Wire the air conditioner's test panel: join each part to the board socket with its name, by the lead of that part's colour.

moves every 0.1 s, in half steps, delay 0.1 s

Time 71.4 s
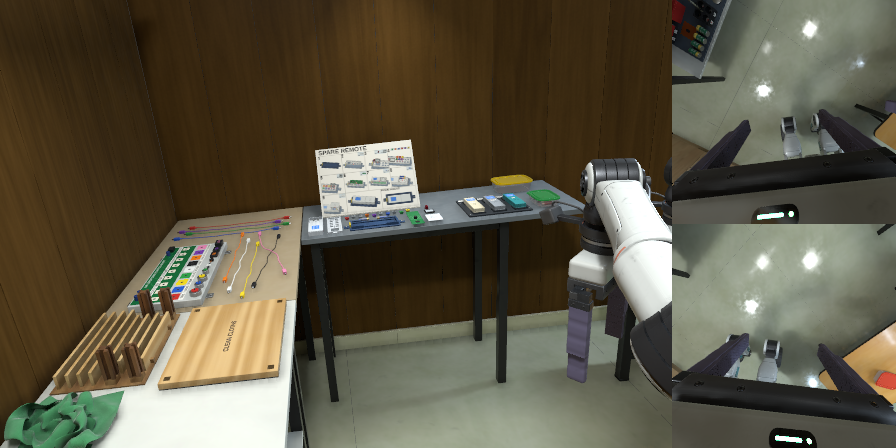C520 R644635456500600500573500568128e716578472 L584620407500600500573500568128e566565335

hold
R500496500 L500496500
R500488500e500488500 L500488500e500488500
R500476500e500474500 L500476500e500474500
R500464500e500464500 L500464500e500462500
R500454500e500458500 L500454500e502458501
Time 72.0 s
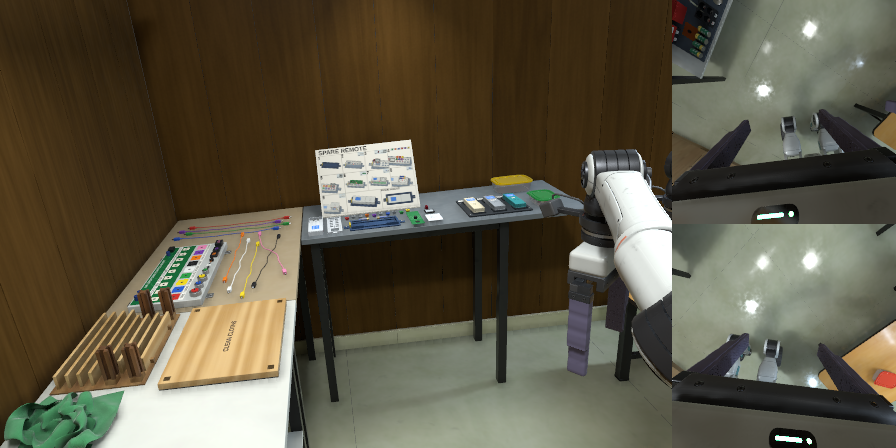C520 R644629456500600500573500568128e716574472 L584614407500600500573500568128e566560335

R500448500e498456499 L500448500e502456501
R500452500e498456499 L500450500e502456501
R500458500e500458500 L500456500e500458500
R500460500e500458500 L500460500e500458500
R500458500e500458500 L500460500e500458500
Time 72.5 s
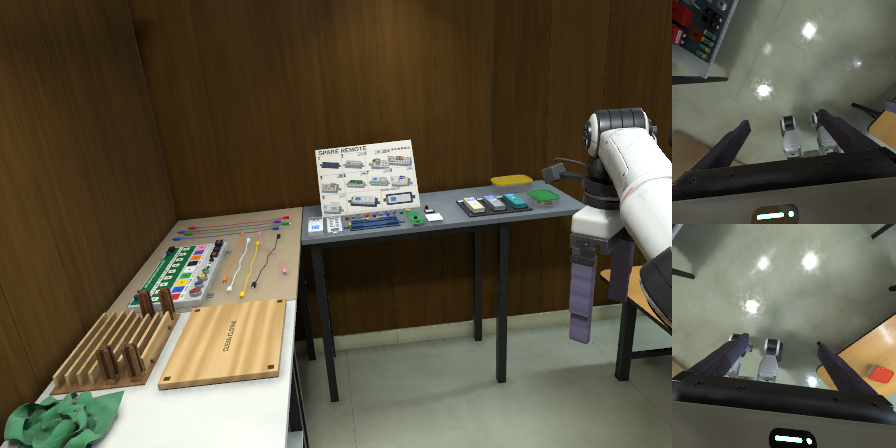C520 R644618456500600500573500568128e716564472 L584602407500600500573500568128e567551335

R500458500e500458500 L500458500e500458500
R500458500e500458500 L500458500e500460500
R500462500e500460500 L500462500e500460500
R500462500e500460500 L500464500e500460500
R500460500e500460500 L500460500e500460500
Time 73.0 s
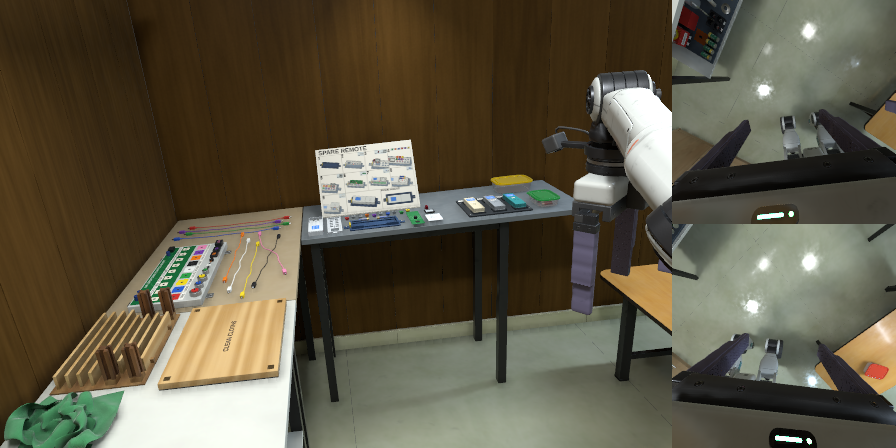C520 R644606456500600500573500568128e716553472 L584591407500600500573500568128e567540335

R500460500e500460500 L500460500e500460500
R500460500e500460500 L500460500e500460500
R500462500e500460500 L500462500e500460500
R500464500e500462500 L500462500e498462499
R500468500e501464503 L500468500e497464501
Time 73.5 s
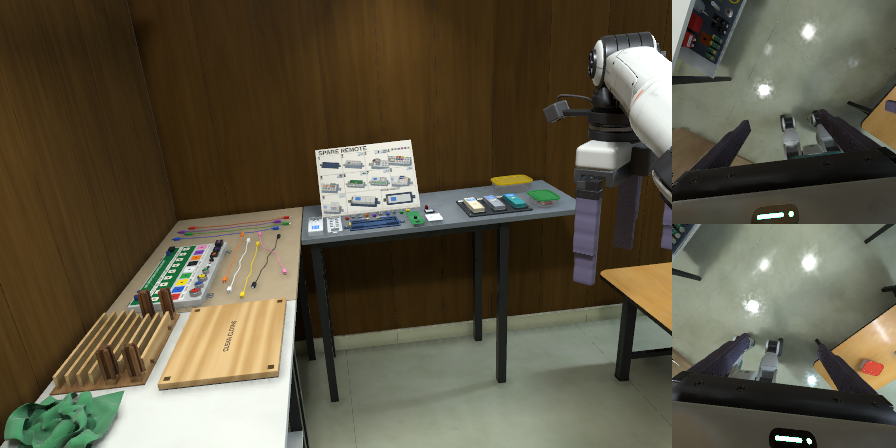C520 R644595456500600500573500568128e716542472 L584580407500600500573500568128e567528335

R500478500e501472503 L500480500e496470500
Re502486501
hold
hold
L500496500
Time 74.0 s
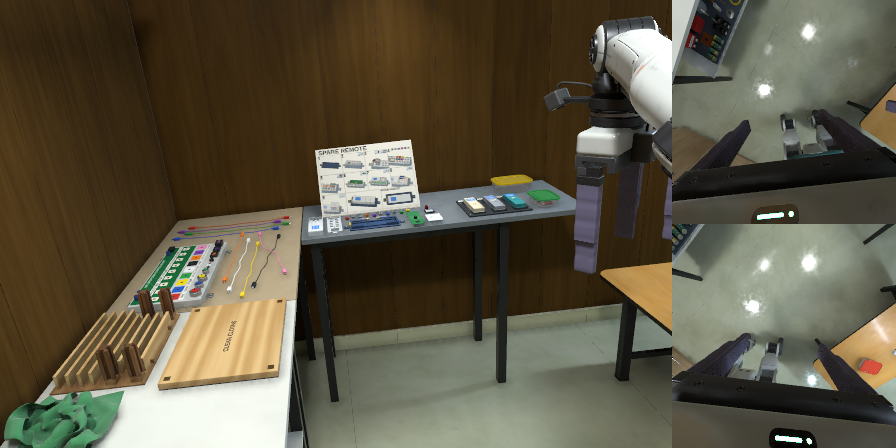C520 R644592456500600500573500568128e716536472 L584577407500600500573500568128e566523335

hold
L498498496
L480500480
L459500460
L441500440
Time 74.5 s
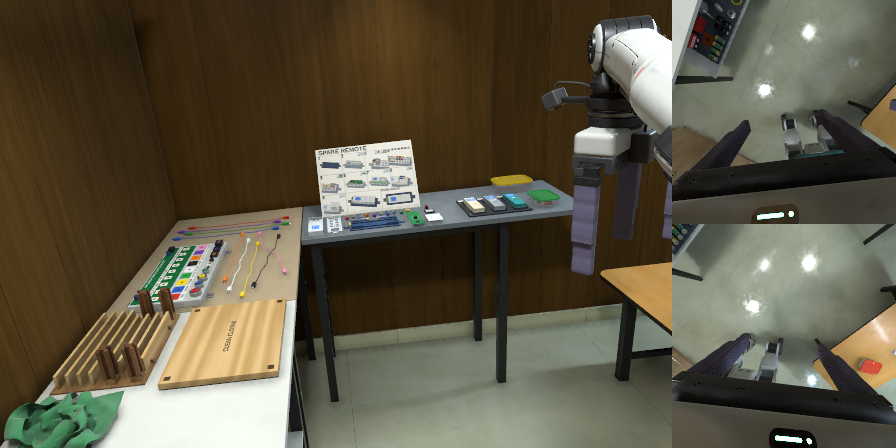C520 R644592456500600500573500568128e716536472 L579577402500600500573500568128e564524330

L431498429e480520428
L424498422e483522423
L422500419e483530423
L418500416e487534428
L418500416e491534432
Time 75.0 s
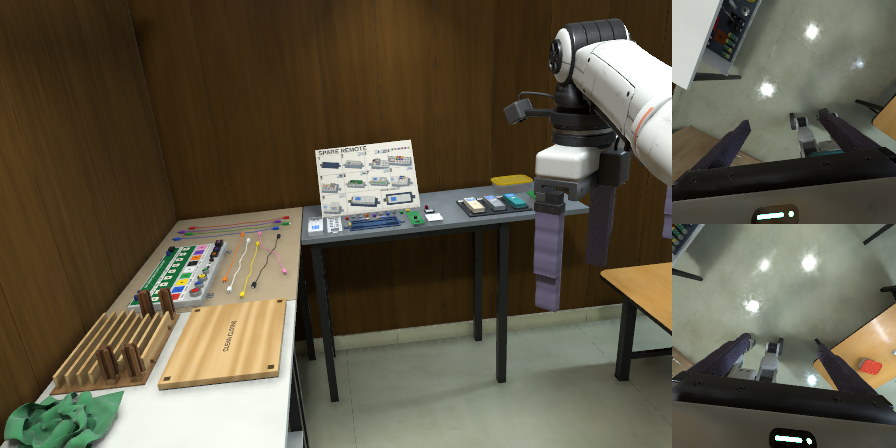C520 R644592456500600500573500568128e716536472 L559577381500600501573499568128e559532309

L422500421e496532440
L430500428e498528451
L437500438e501524462
L452500450
L473500471
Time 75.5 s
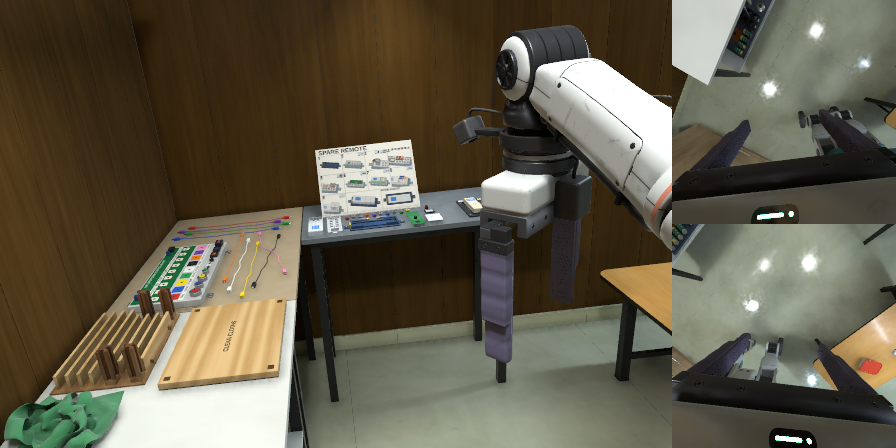C520 R644592456500600500573500568128e716536472 L542577364501600501573499568128e559539298

L491498492
hold
hold
L500500500
hold
B501500500
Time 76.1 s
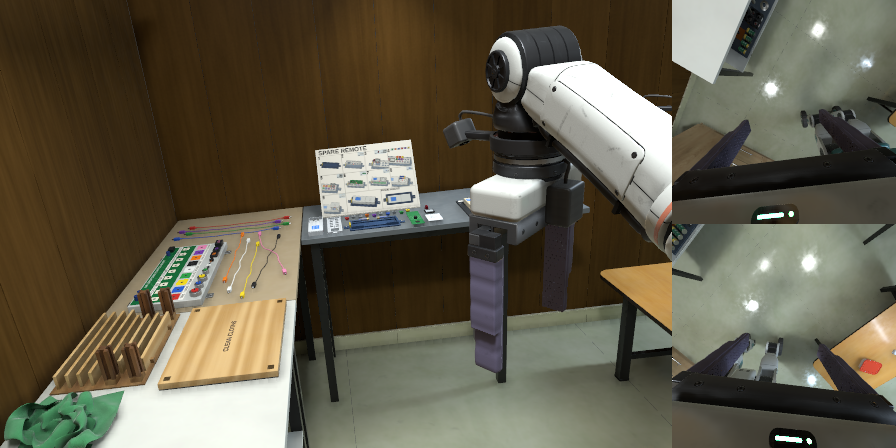C520 R644592456500600500573500568128e716536472 L540577362500600500573500568128e559540296

B504500498
B509500496
B515500494
B520500493
B525500491
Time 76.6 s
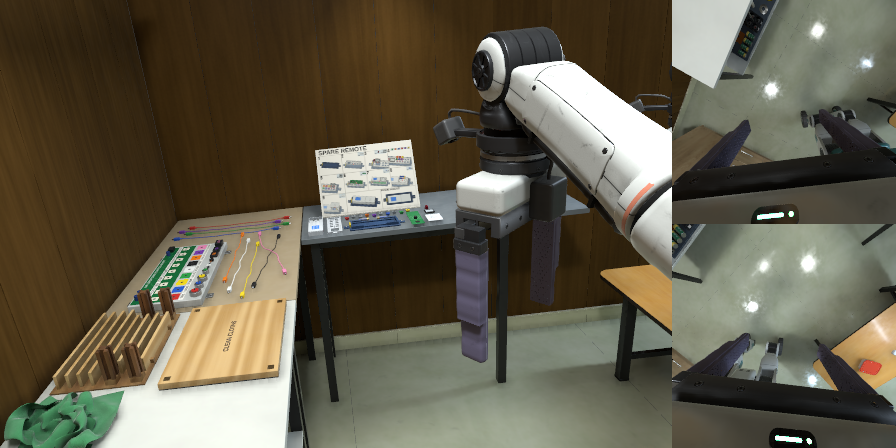C520 R642592460500600500574500567128e715536474 L537577367500600500574500567128e556540300

B529500489
B534499488
B538499486
B542499484
B546500482
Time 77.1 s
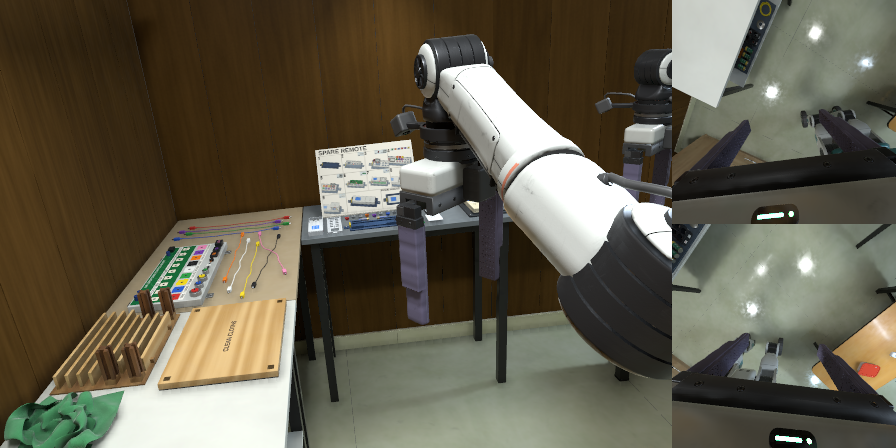C520 R634592477500600500577500563128e708536488 L524577390500600500577500563128e539540323

B550499481
B554499480
B557499479
B560499478
B563499476
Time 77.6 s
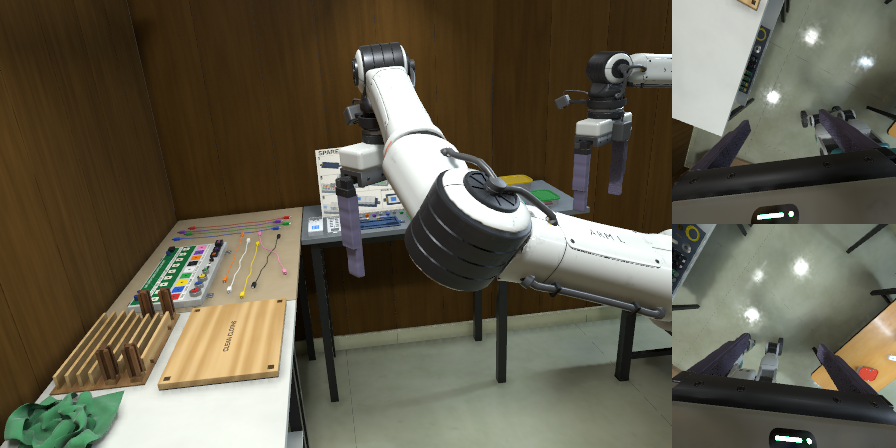C520 R626592500500600500582500558128e701536504 L510577421500600500582500558128e522540349

B565498475
L501500503 B568498475
B570498474
B571499473
B572498473
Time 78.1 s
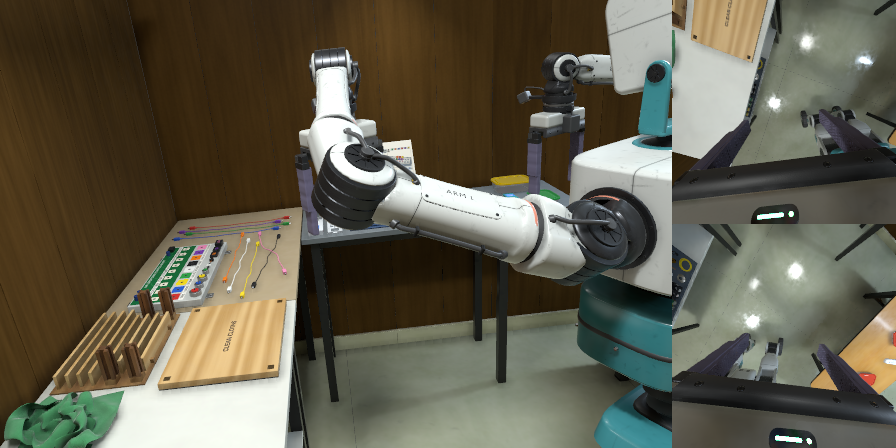C520 R616592533500600500587500550128e691536529 L494577465500600500587500550128e499540392

L500500500 B574498472
B574498472
B574498472
B574498472
B574498472
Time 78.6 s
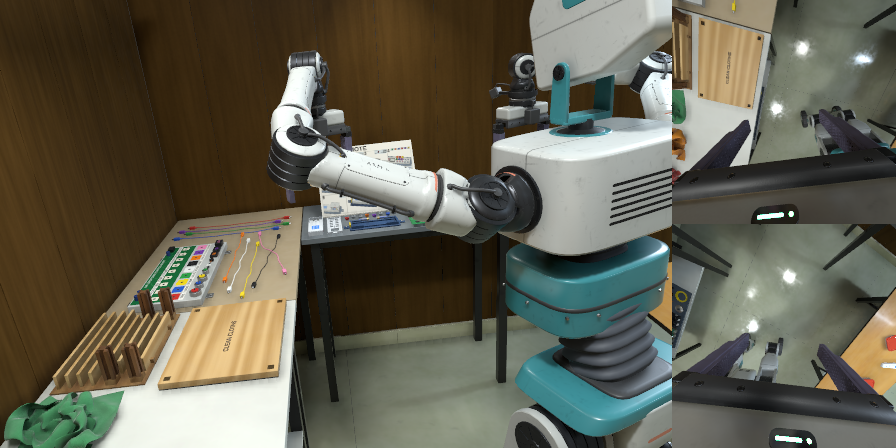C520 R610592569500600500592500540128e684536557 L480577515500600500592500540128e478540442

B574498473
B573498473
B571499473
B569499474
R501500498 B567498475
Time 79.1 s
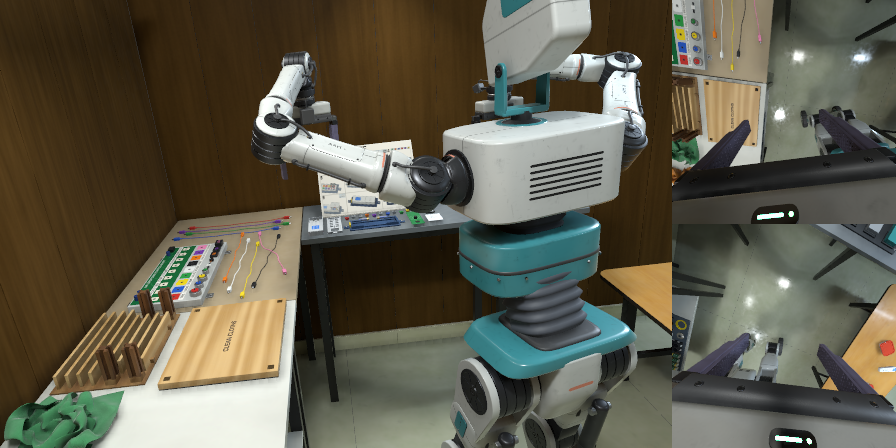C520 R607592609500600500596500529128e679536592 L472577570500600500596500530128e461540503

B565498476
B562499476
B559499477
B556499479
B553499481
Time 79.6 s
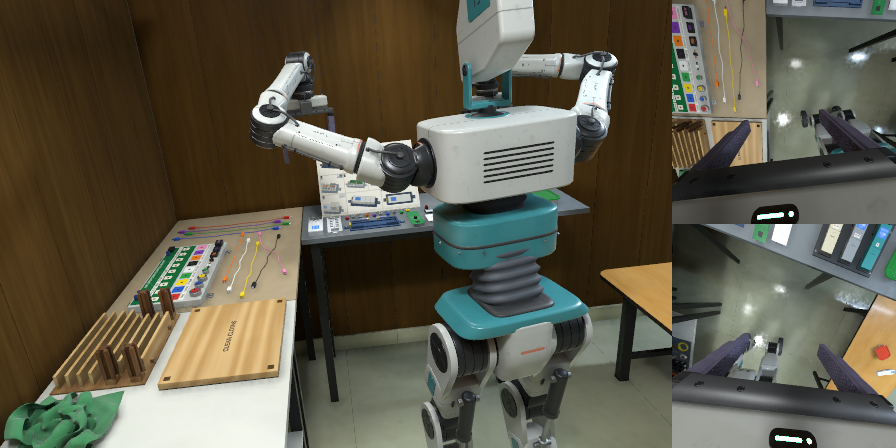C520 R608592640500600500598500521128e679536616 L471577613500600500598500521128e453540547

B549499482
L499500497 B545499483
B541499484
B537500486
B533500488
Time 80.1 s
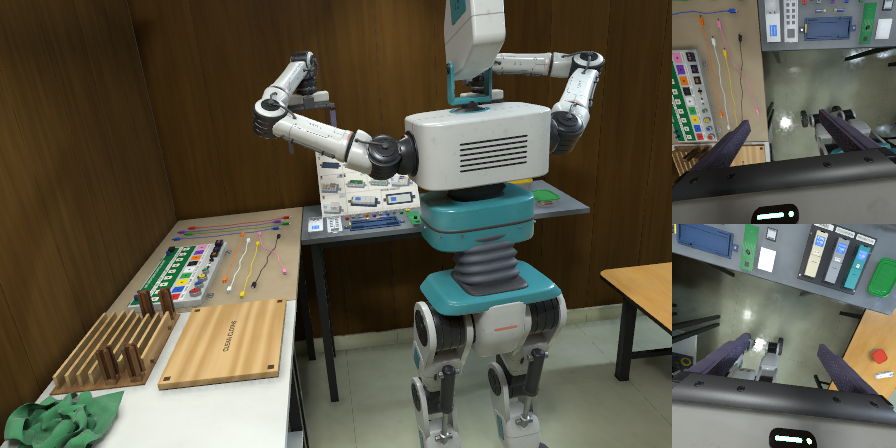C520 R611592660500600500599500515128e680536631 L472577641500600500599500515128e450540573

B528500489
B523500491
B518500493
B514500495
B509500497
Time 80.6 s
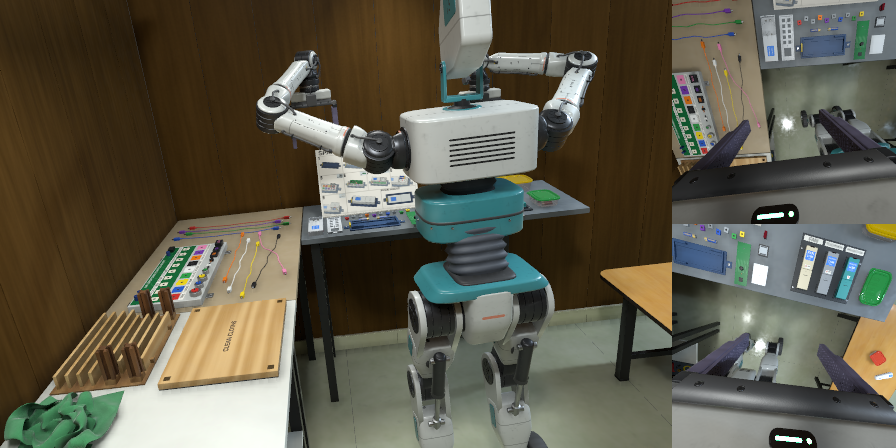C520 R612592672500600500599500512128e680536641 L473577658500600500599500512128e449540593

hold
hold
hold
hold
hold
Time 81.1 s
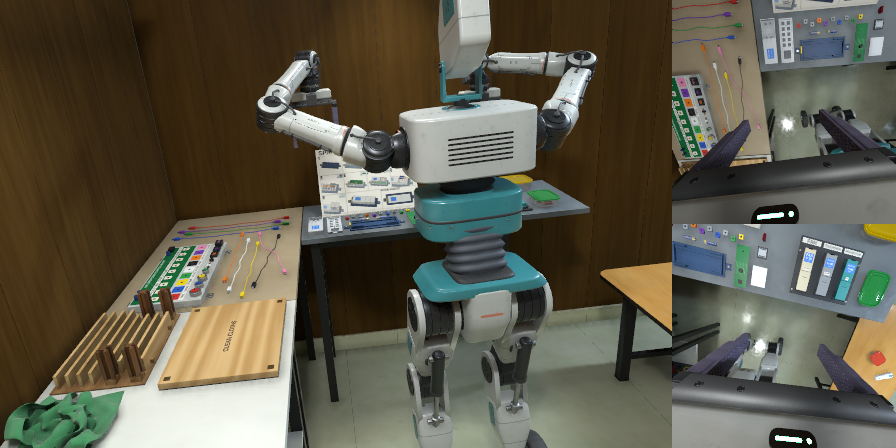C520 R613592673500600500599500511128e680536643 L473577659500600500599500512128e449540595

hold
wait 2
B503500507
B507500520
B513500536
R496500502 L497502501 B518501550
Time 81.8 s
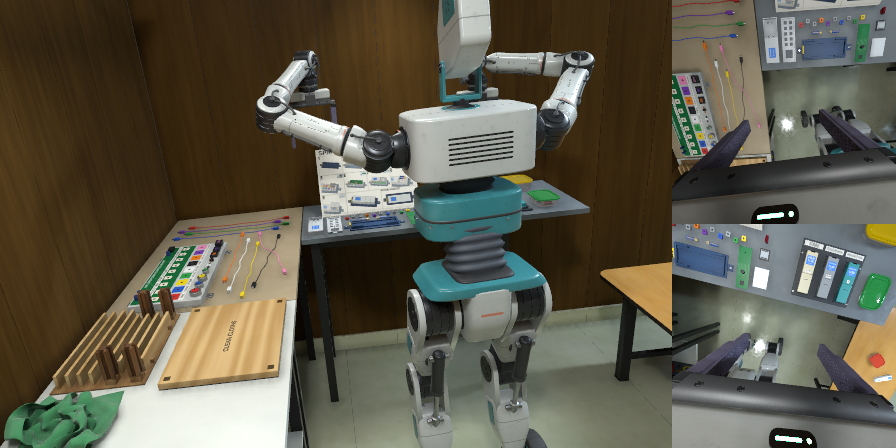C520 R608592677500600500599500515128e676536652 L469577657500600500599500515128e447540591

B523501560
L497502498 B525502567
L498500499 B526502571
R498500499 B526502571
B525501567
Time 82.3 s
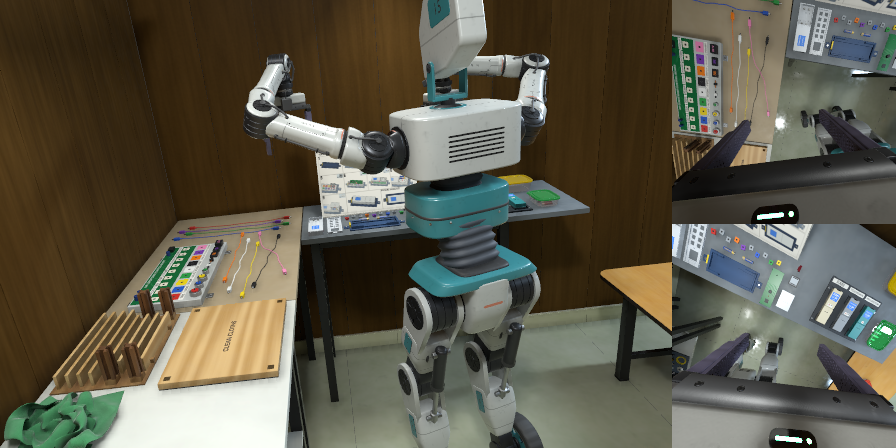C520 R582592692500600500593500536128e655536679 L450577643500600500593500536128e443541574

B522501559
B517501548
R503500499 B512501536
B507500521
L502500501 B504500508
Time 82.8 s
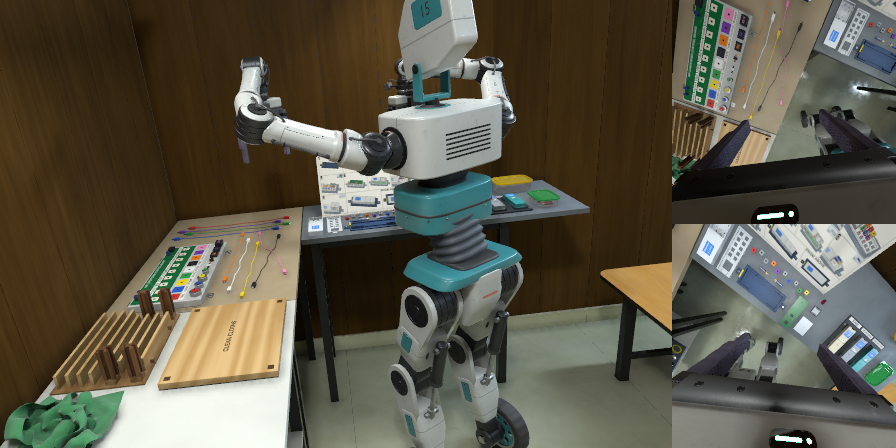C520 R554592700500600500584500555128e628536703 L435577625500600500584500555128e442541557

R504500500 L502500504 B504500507
B508500515
B513500525
R494500501 L498502499 B518501535
L498500499 B523501544
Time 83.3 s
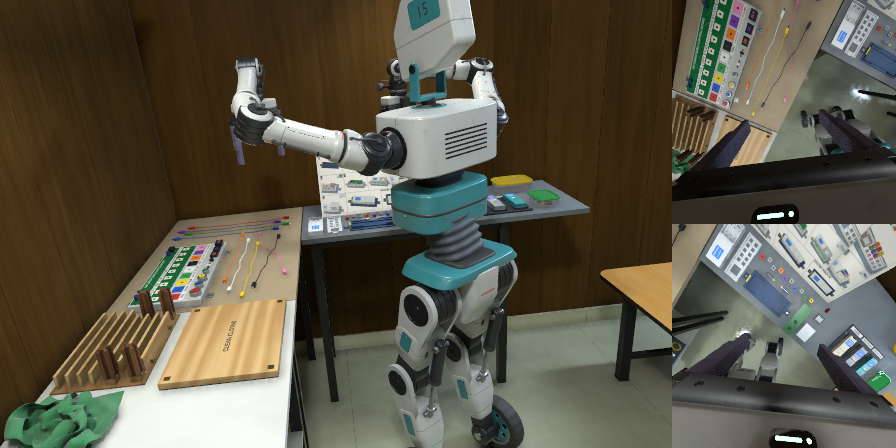C520 R546592702500600500581500559128e620536710 L432577621500600500581500559128e442540554

B527501552
B530501559
B533502565
R498500499 B536502570
L499502497 B539503574
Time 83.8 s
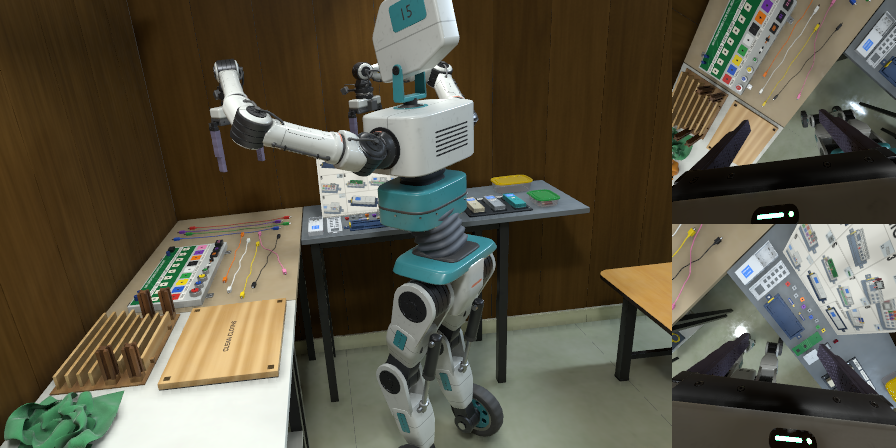C520 R510592707500600500565500576128e575536733 L418577601500600500565500576128e444540536

B540503577
B541503580
B541503581
B541503580
B541503579
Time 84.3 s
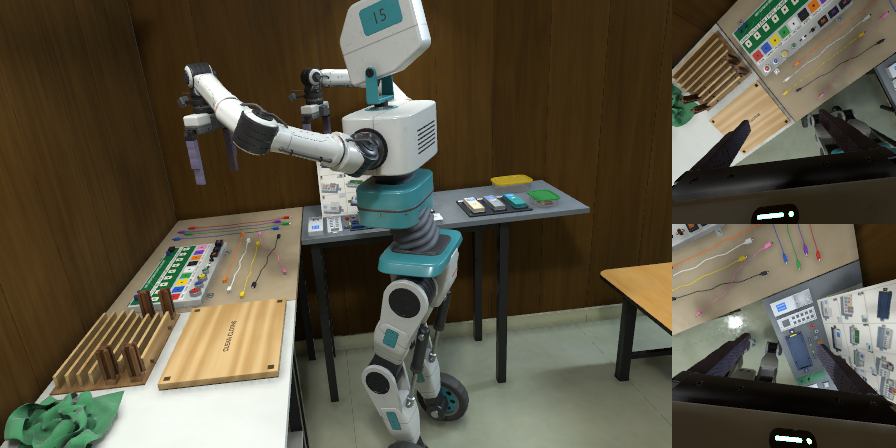C520 R464592700500600500539500592128e518536744 L407577572500600500539500592128e451541517

B539503577
B537503573
B535502568
B533502563
B529502556
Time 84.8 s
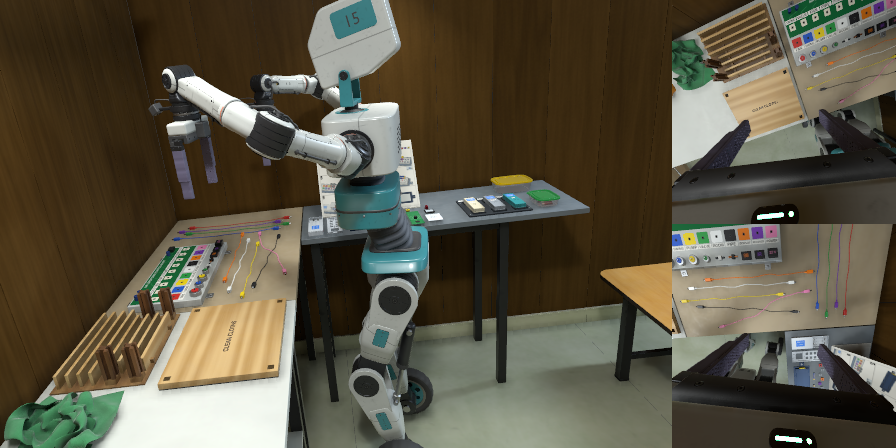C520 R427592684500600500515500599128e474536741 L405577545500600500515500599128e460541505

L500500500 B525501549
B521501541
L501498503 B516500532
R502500501 B511500522
B507500513
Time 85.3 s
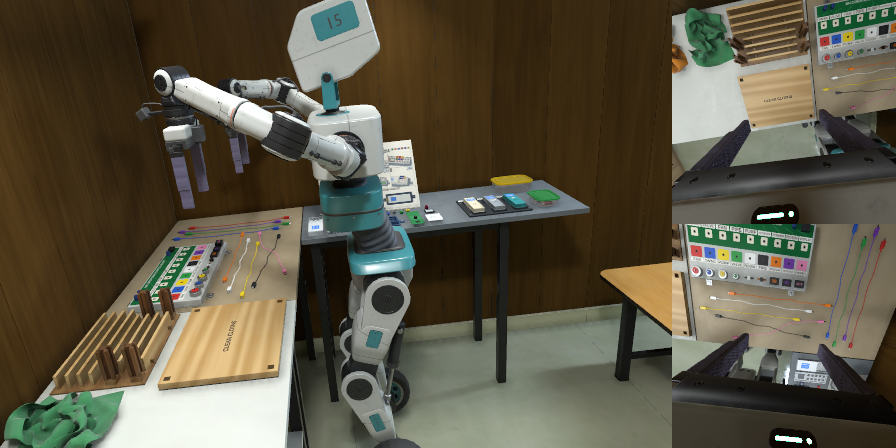C520 R405592667500600500497500600128e441536732 L407577527500600500497500600128e469541497

R502500504 L501498503
hold
hold
hold
hold
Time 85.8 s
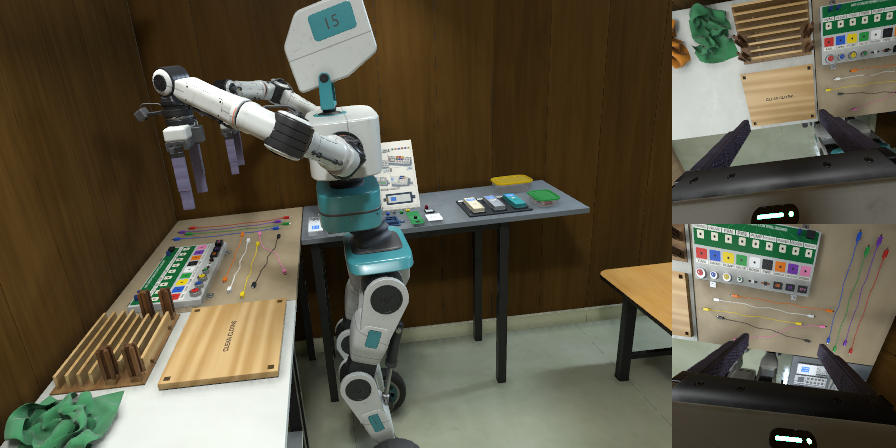C520 R403592666500600500495500600128e438536731 L408577525500600500495500600128e470540497

hold
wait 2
R502502497498502499500
R507504490495506497500
R514508483489510491500
R520510473485514486500
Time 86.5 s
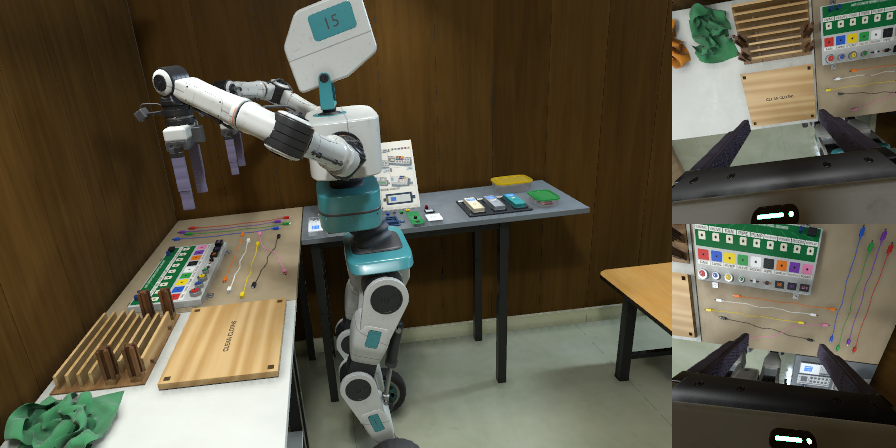C520 R404593664502600497498503600128e438536731 L408577525500600500495500600128e470540497

R527510462480520483500e500510507
R532510454478526479500e502510508
R538506448474530474500e501516510
R542500439470536466500e500524514
R542492432468542458500e500524514
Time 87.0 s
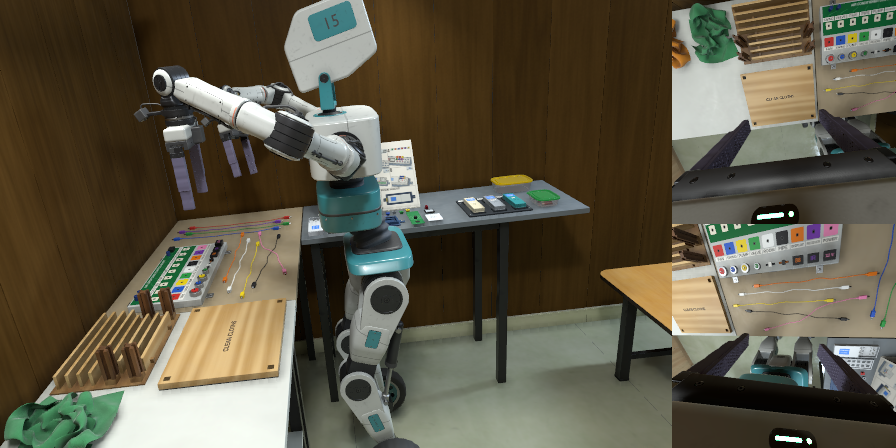C520 R413595652519595475524521595128e437540733 L408577525500600500495500600128e470540497

R539480428468548451500
R533468423469554444500
R525454424470558436500
R511442428469562426500e508534522
R490432434470566417500e513532525
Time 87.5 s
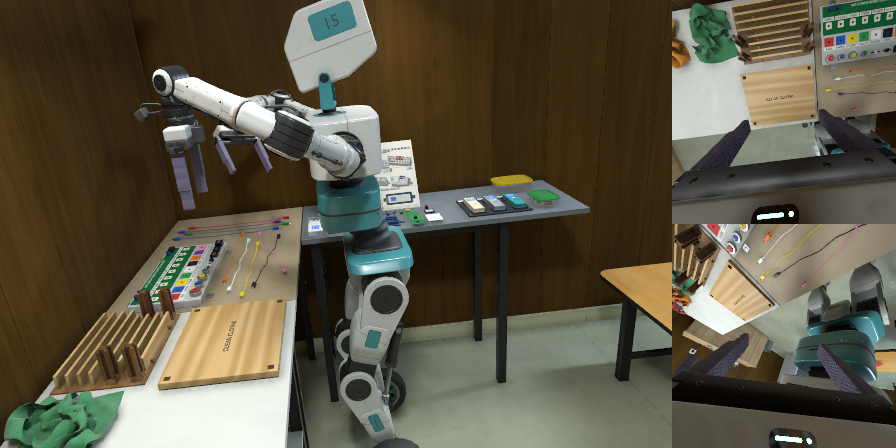C520 R421586632539566435576516563128e437547737 L408577525500600500495500600128e470540497

R468426443471568408500e512532522
R444424454472568399500
R417430473474568388500
R393444493473566380500
R373464513473564373500
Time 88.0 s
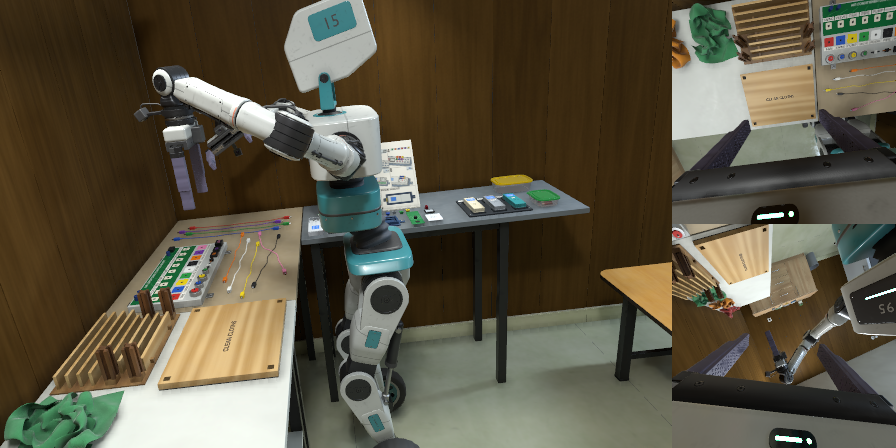C520 R403566620516508402573433507128e441559744 L408577525500600500495500600128e470540497

R357492534470562366500
R350526556467560362500e521532519
R354564575464558360500e526526522
R368600591461556358500e528530523
R391636603459556357500
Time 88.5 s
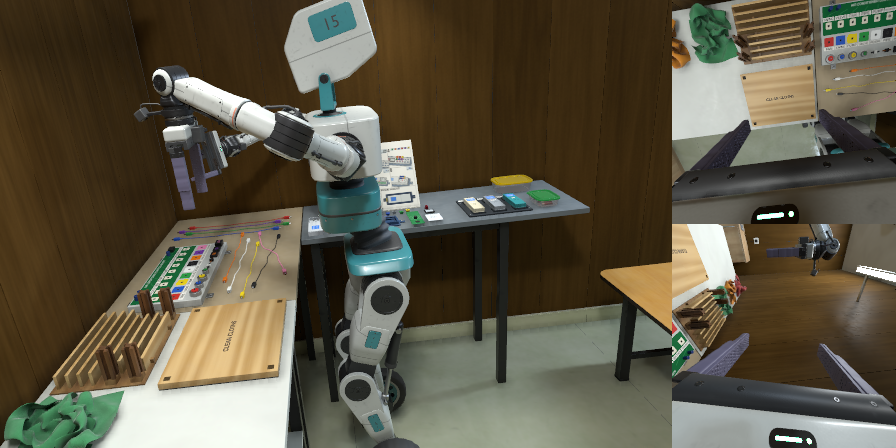C520 R365577636457495410459412525128e447567749 L408577525500600500495500600128e470540497

R421666608456558358500
R457682608454560361500
R487670594451558369500
R504636572449554379500e508502505
R517612551451554388500e497484501
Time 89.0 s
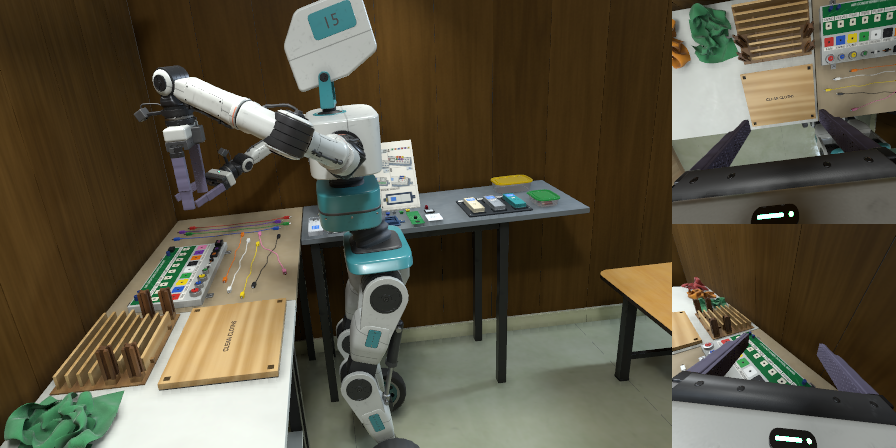C520 R354618660433533434433510573128e453573753 L408577525500600500495500600128e470540497

R532596539454554394500e496486500
R549590531456554398500e498496499
R560578522459552402500e497498498
R568566513462550407500e496494500
R572552503466548412500e498496499
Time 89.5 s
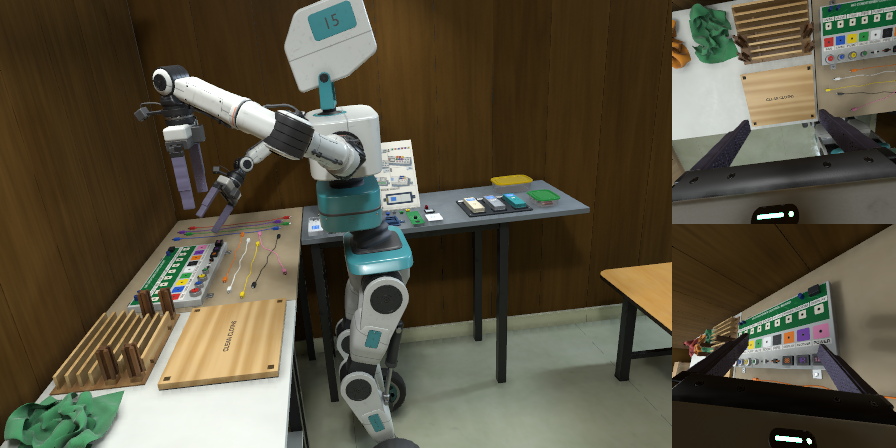C520 R368644670455568442527572564128e453571753 L408577525500600500495500600128e470540497

R573538497470546417500e497496501
R573526494473542423500e497492501
R568516491476536430500
R561508490482532436500
R555502488485528443500
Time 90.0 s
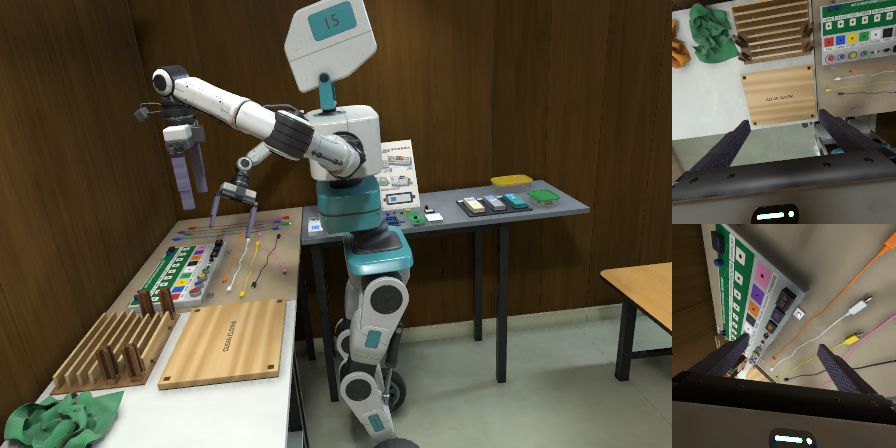C520 R385651668482575437585545529128e453570753 L408577525500600500495500600128e470540497

R548496488486524451500
R541494488488520456500e499496502
R533492490489516465500e496496500
R524492492493512474500e497498501
R518494495496508481500e500500500
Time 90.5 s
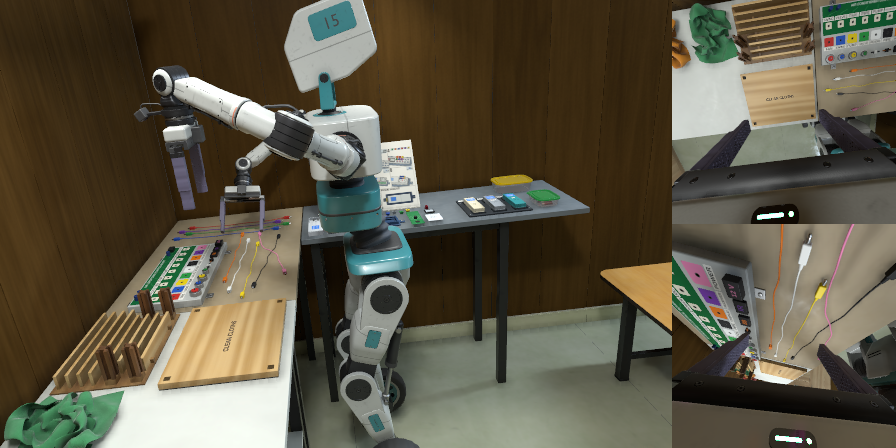C520 R397649665499572430599507507128e452570752 L408577525500600500495500600128e470540497

R511496498498506489500e497500501
R506498499499502494500
hold
hold
R500502478501500498500
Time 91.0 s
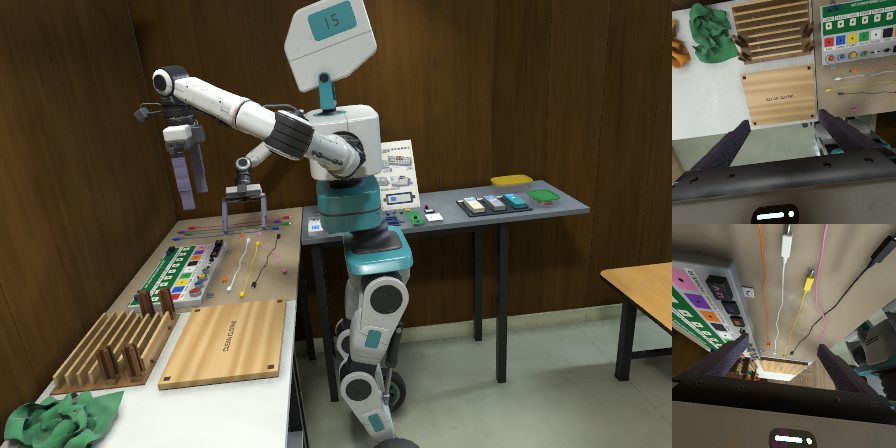C520 R399648665503571429600500503128e453569752 L408577525500600500495500600128e470540497

R501502453502502497466
R504502417504502493500
R501502384505502492460e419480441
R489502366504502493460e404480419
R472504366500500500460e409492408
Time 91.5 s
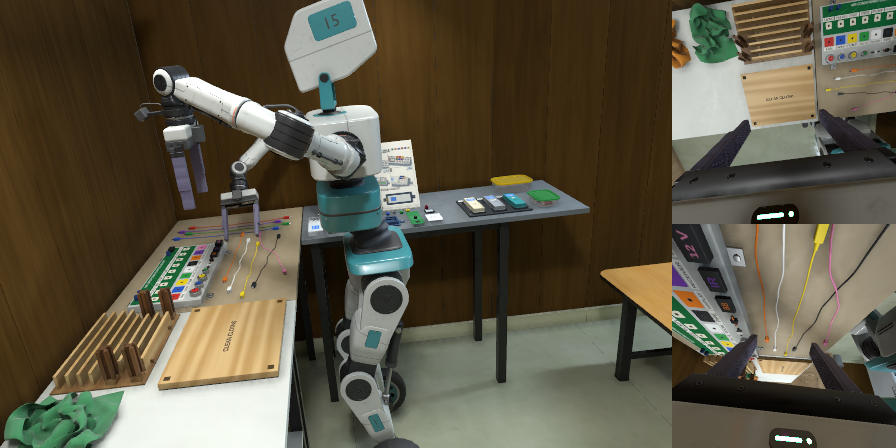C520 R399649644506573432600494502087e441567744 L408577525500600500495500600128e470540497

R458514373496498507460
R452530386495498511468
R463546414495500511500
R480556447
R490544475498500503500
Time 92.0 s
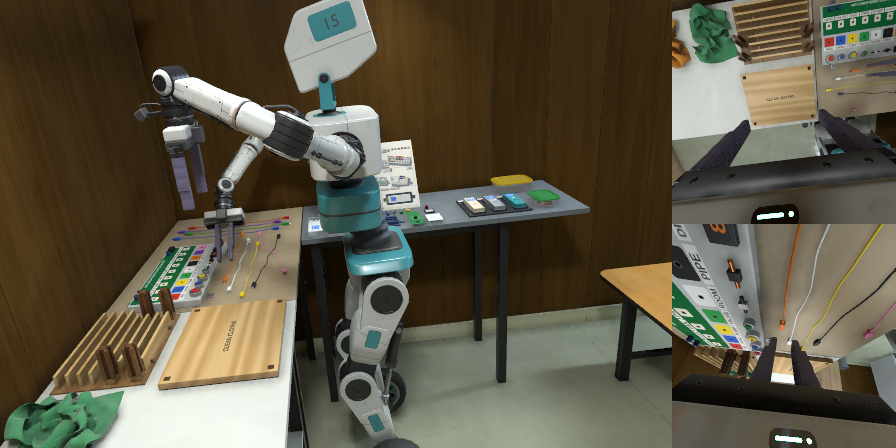C520 R390658613503571430600499503026e420574718 L408577525500600500495500600128e470540497

R495524492
R497510501
hold
hold
R500500500
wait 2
R500516493
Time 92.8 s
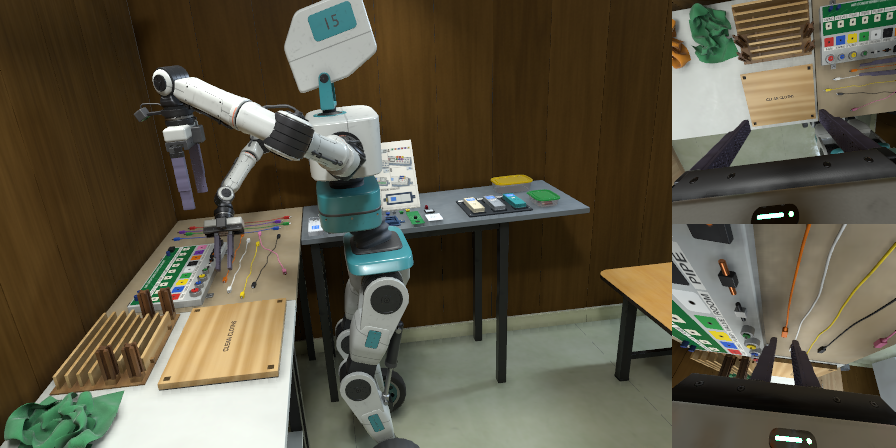C520 R389662612502571430600500503026e420577717 L408577525500600500495500600128e470540497

R499532487500502500500
R499540490
R498536499500500500480
R500522500
R500510500
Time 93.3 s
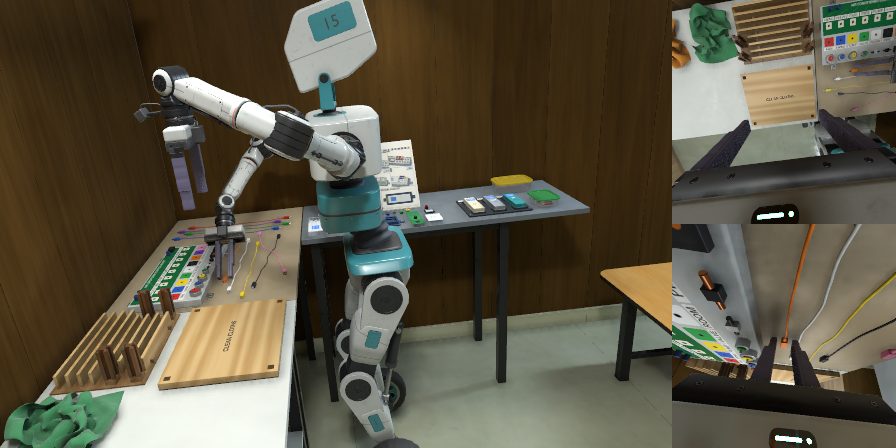C520 R389669611502571429600500503026e419583714 L408577525500600500495500600128e470540497

hold
hold
hold
hold
hold
R500490500502500501500
